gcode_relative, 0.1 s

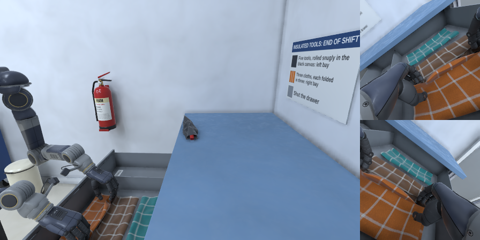R 491 -99 724, 11 9 -99, 99 0 11, 32, tips 15 24 124, 21 70 125, 4 70 125, -13 71 121, -27 73 109. L 490 97 724, 10 -10 -99, -99 -1 -10, 32, tips 15 -23 124, 21 -70 125, 4 -70 125, -13 -71 122, -27 -73 109. Base. Camera 910 -556 1282, -12 95 -30, 99 11 -4

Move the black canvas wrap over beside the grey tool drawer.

T1 G91 G1 X0.5 Y-0.1 Z7.6 A0.0 B0.0 C0.0 S36.1
T2 G91 G1 X1.4 Y0.1 Z8.6 A0.0 B0.0 C0.0 S36.6
